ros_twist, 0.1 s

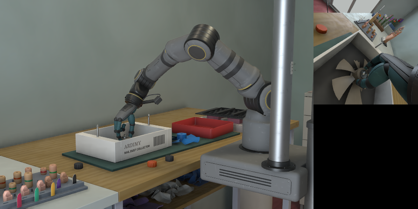R 471 197 51, 0 0 -100, 15 99 0, 18, tips 12 16 105, 13 58 105, 6 36 59. Base. Camera -517 1225 385, 63 -76 -15, -77 -63 -1

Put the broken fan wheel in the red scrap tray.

twist: {linear: {x: -0.001, y: -0.001, z: 0.003}, angular: {x: 0.00, y: 0.00, z: 0.00}}
gripper: {position: 0.003}
thumb: {thumb_x: 0.002, thumb_y: 0.004, thumb_z: -0.011}
index: {index_x: 0.000, index_y: 0.000, index_z: 0.000}
middle: {middle_x: 0.000, middle_y: 0.000, middle_z: -0.016}
cmd_vel: {linear: {x: 0.000, y: 0.000}, angular: {z: 0.00}}
